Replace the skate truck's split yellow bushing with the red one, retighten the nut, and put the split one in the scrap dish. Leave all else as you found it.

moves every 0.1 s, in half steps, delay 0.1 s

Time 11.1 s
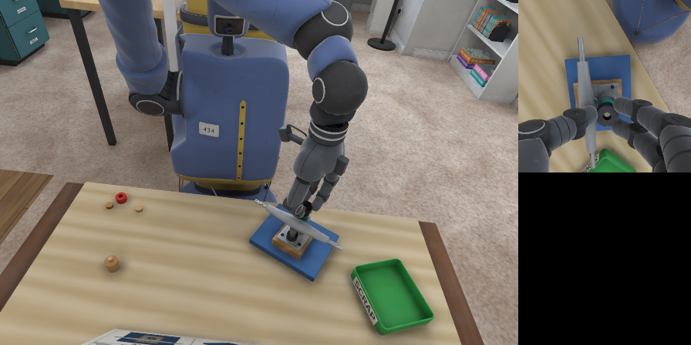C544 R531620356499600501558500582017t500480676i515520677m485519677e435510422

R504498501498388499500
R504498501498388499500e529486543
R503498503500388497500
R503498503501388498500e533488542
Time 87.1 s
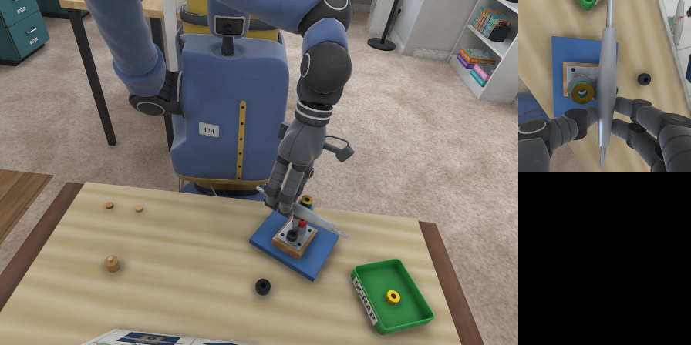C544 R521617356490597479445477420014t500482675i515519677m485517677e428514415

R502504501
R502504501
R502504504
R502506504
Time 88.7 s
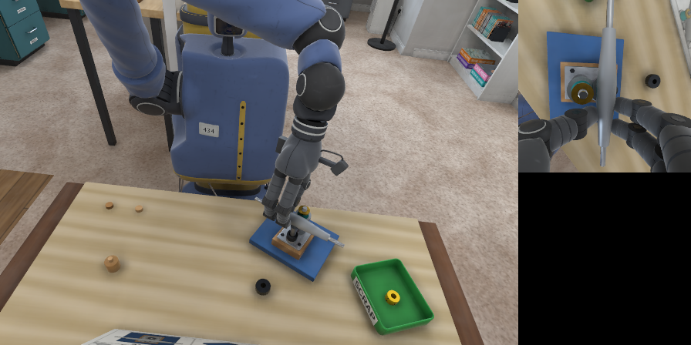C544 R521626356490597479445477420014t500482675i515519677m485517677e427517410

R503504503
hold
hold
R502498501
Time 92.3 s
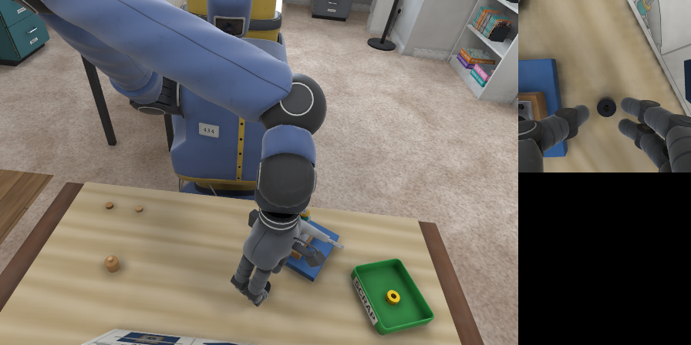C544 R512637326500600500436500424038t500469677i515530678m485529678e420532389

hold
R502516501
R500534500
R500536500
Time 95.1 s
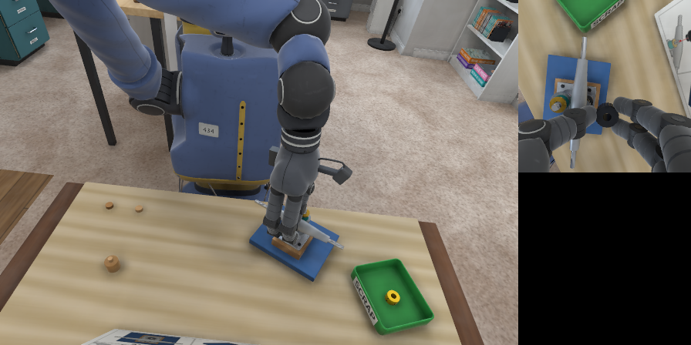C544 R524617345506599490453494412018t500479676i515520678m485519678e416522403

R543484561516488512500e567486521
R527502539512494508500
R511506520
R506502511
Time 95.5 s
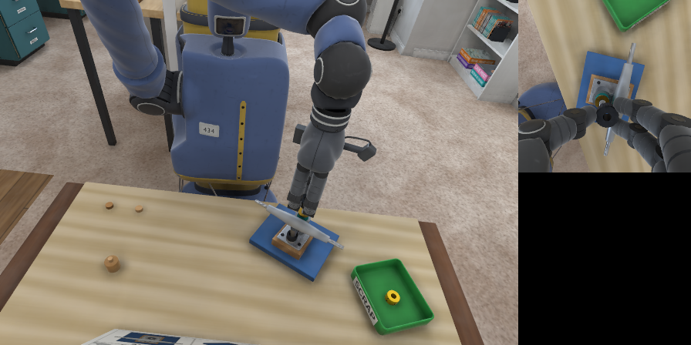C544 R531614357500600499460499408018t500479676i515520678m485519678e428518409

hold
hold
hold
R503500503
R503504503
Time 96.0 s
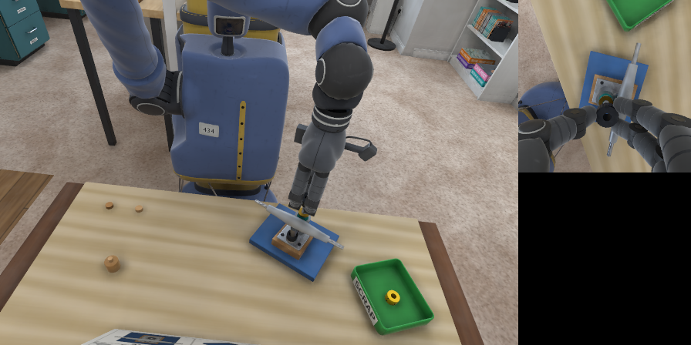C544 R531614358500600500460500408018t500479676i515520678m485519678e429518408

R504508501
R504508501
R503510503
R502510501
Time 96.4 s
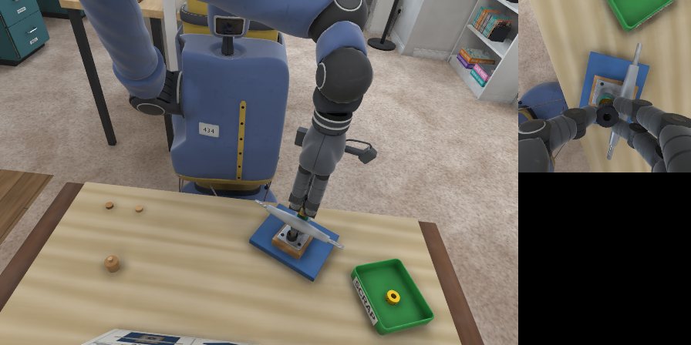C544 R532616358500600500460500408018t500479676i515520678m485519678e429518407

R502510501
R502510501
R500510503
R502508501
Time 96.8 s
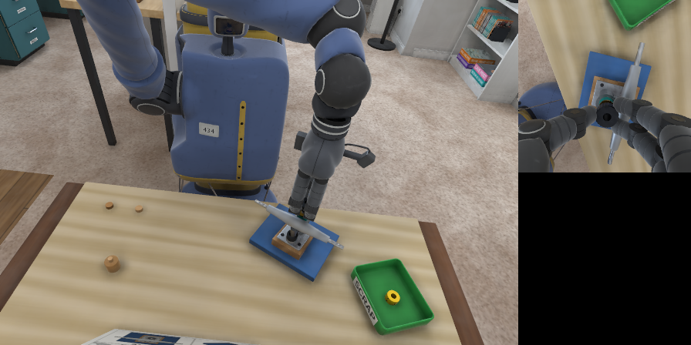C544 R532618358500600500460500408018t500479676i515520678m485519678e429519406

hold
hold
R502498501
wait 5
R504498501500516500500
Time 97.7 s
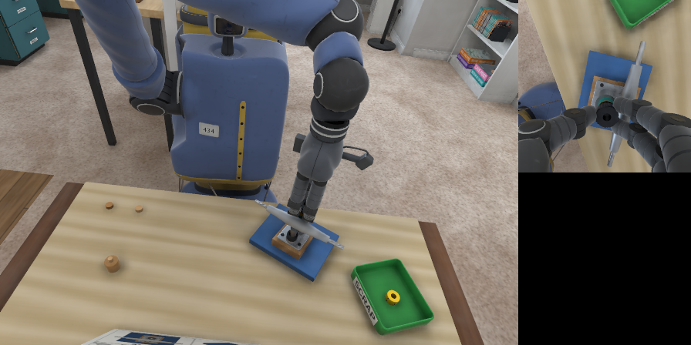C544 R532619358500600500460500408018t500479676i515520678m485519678e428520405

R504498501500536500500
R504498501500564500500
R506498500500590500500
R504500498502604501500
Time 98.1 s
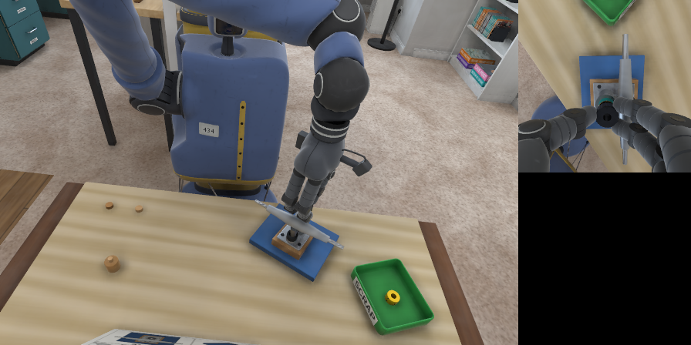C544 R532619357500600500432500427018t500479676i515520678m485520678e428522402

R504498498502606501500
R504498498499606502500
R504500498499606502500
R504498498499606502500e502526470
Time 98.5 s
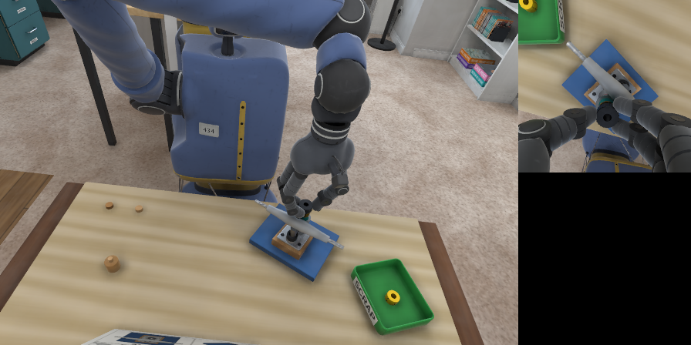C544 R532619357500600500400500495018t500480676i515520678m485520678e427528394

R501498498502604501500
R503498500502600501500e500516482
R501500498500594500500e503500500
R502498501499590502500
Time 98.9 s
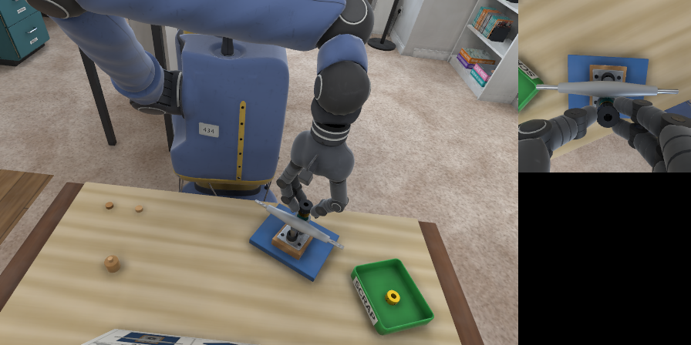C544 R532620356500600501422500563018t500480676i515521678m485521678e426533388

R502498501499590502500e501504496
R500500500502590501500e502496504
R502498501499588502500
R502498501499588502500e498512487
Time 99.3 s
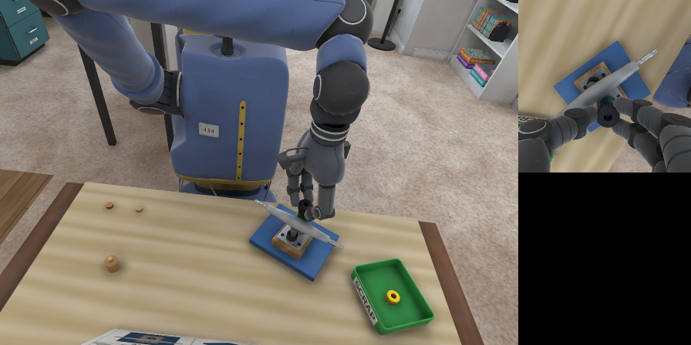C544 R531620356500600501477499597018t500480676i515521678m485520678e426532389

R502500501500588500500e498500499
R502500501500588500500e500496503
R500498503499590502500i500491497
R502500501500588500500e499500502
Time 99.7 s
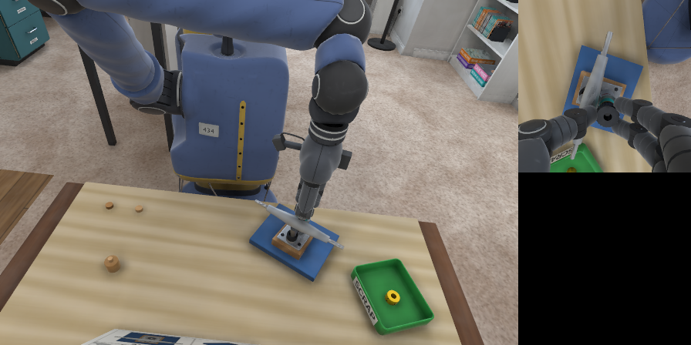C544 R531620356500600500539500592018t500480676i515521678m485520678e426532389

R503500503500588500500e500496503
R502498504499590502500e500502497
R503498503500590500500e500498500
R502498504500588500500t500510496m500494499e500500500
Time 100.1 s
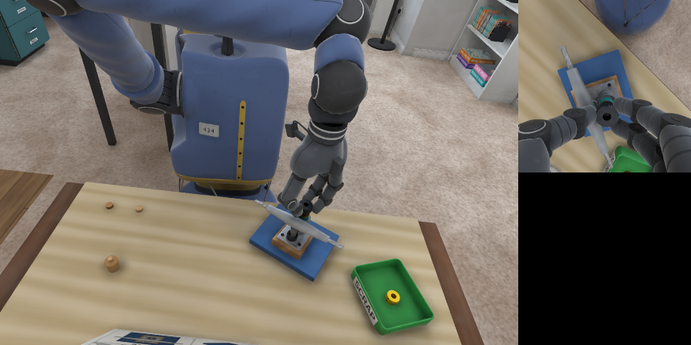C544 R531620356500600500587500549017t500479676i515520678m485519677e425532389

R502498504500588500500
R503498503500590500500e500502497
R503498503500590500500e503496505
R503498505499588502500
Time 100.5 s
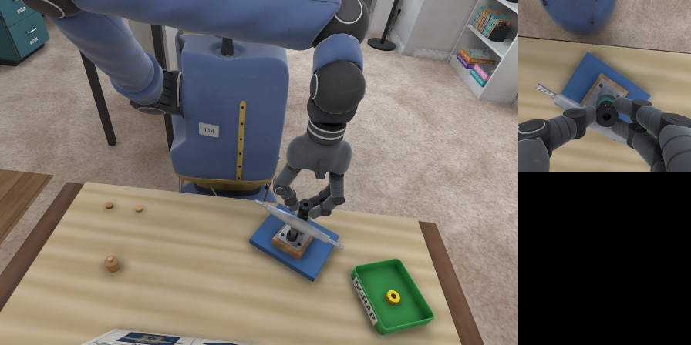C544 R531620357500600500599500487017t500479676i515520678m485519678e425533389

R503500503502588501500e502500501
R503500503502592501500e503494503
R505498504499596502500
R505498504500584500500
